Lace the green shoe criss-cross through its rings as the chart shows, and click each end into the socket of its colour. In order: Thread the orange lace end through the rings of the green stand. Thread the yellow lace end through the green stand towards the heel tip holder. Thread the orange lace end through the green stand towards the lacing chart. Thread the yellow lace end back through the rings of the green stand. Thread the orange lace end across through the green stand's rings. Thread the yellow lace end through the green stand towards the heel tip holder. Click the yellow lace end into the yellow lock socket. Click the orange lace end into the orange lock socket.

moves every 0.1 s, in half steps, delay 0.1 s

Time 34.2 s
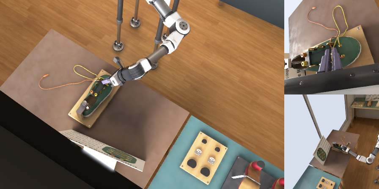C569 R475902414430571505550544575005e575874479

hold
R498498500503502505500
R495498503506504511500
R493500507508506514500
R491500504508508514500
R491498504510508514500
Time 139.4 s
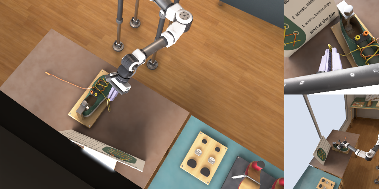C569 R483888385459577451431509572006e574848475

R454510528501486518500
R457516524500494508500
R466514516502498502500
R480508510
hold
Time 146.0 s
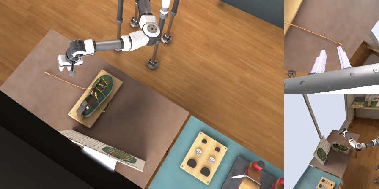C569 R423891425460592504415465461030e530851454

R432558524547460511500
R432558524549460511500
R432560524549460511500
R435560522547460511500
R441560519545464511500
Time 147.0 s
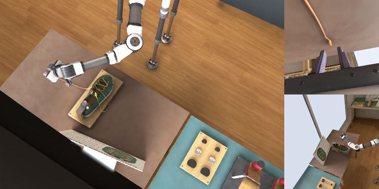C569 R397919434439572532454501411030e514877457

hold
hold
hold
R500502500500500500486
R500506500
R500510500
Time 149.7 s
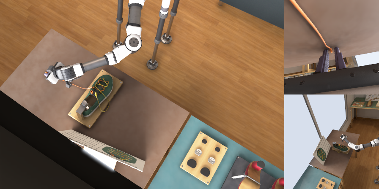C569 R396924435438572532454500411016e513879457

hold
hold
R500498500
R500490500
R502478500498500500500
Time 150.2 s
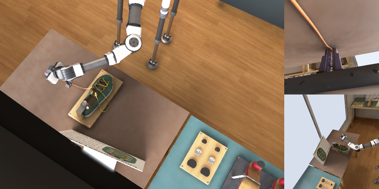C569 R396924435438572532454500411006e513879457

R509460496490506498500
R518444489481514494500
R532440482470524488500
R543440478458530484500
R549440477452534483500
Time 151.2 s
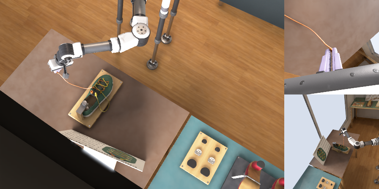C569 R416895425466594498416469456006e521849453

R556462474451536480500
R557474470451536480500
R559484467448536482500
R564492465448536482500
R566496466451536480500
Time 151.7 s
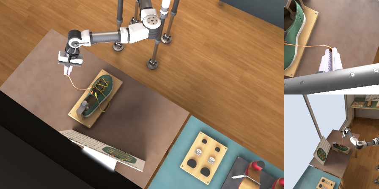C569 R433887415475588459403476508005e537834458

R564496465451536480500
R561498467454534483500
R561504467462530487500
R555510468473520491500
R546514470485510495500
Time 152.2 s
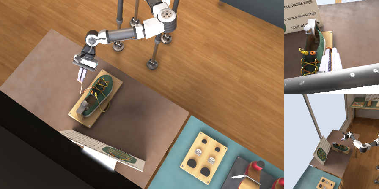C569 R450888406470571436409498540005e555832465

R533514478
R519510483
R508504491500500500500
R502502498
hold
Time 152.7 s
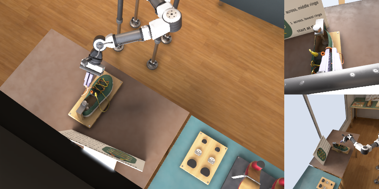C569 R454890403470569435409500542005e559834466

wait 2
R507502495
R514504490
R521504486
R523506484
R523508484
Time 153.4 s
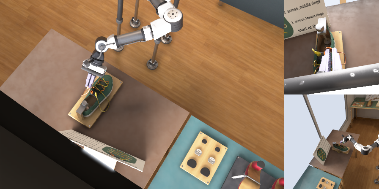C569 R458890400470570435409500542005e561835467

R521506486
R512504492
R503504496
R500508500
R500510500
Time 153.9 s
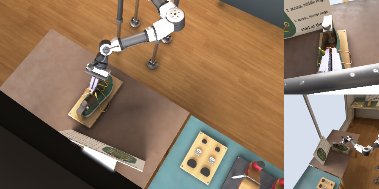C569 R461892398470569435409500542005e563836468

R500510500
R502512498500498498500
hold
R502508498
hold
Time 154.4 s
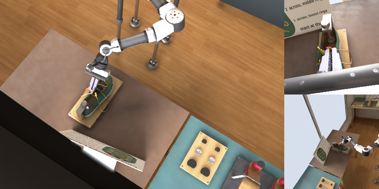C569 R461894398470569434409500542005e563837468

hold
R502512498
R502516498
R502520498
R502524498
hold
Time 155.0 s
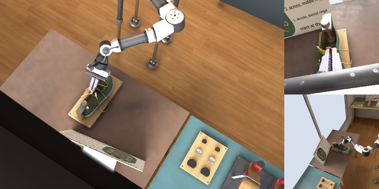C569 R461895398469569434409500542005e563839468

hold
R502508498
R502500498
R502498498
hold
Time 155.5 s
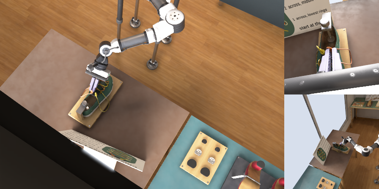C569 R461895398470569435409500542005e563838468

hold
R502498498498500500511
hold
hold
hold
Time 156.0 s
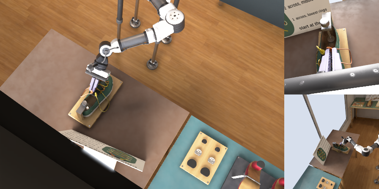C569 R461895398469569435409500542005e563838468

hold
hold
R501498504
R502492509
R507480518
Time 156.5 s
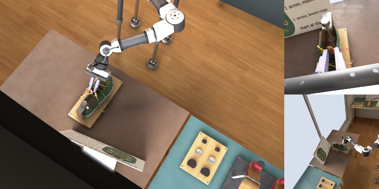C569 R462894399470569434409500542016e564838468

R512466531e515470517
R520450545502500500534
R524432554
R525422560
R525420560
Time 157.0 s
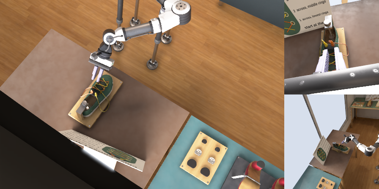C569 R467879411470569434409500542016e571827477

R521432551e527484532
R514452535e521506516
R506474520e511504508
R503490507e503498505
hold
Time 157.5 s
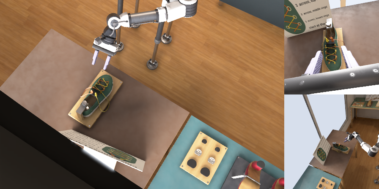C569 R471867419470569435409500542050e576825482

hold
hold
hold
hold
hold
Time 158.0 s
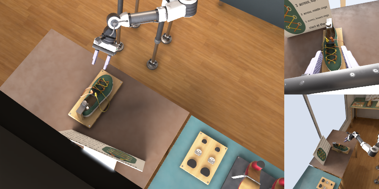C569 R471867419470569435409500542050e576825482

hold
hold
hold
hold
hold
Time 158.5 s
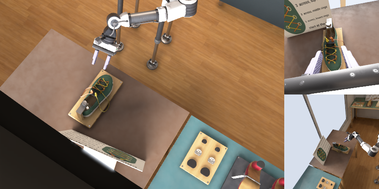C569 R471867419470569435409500542050e576825482

done
